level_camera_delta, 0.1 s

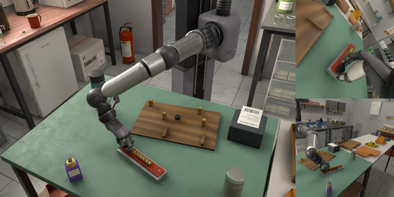R -121 706 675, 0 100 0, 75 0 -66, 31, tips 13 17 105, 20 61 105, 4 61 105, -8 34 55. Base. Camera 749, -3 59 80, 100 5 0

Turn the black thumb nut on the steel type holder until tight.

R500500501500491500501t500500500i500500500m501501500r500500500 B500500500
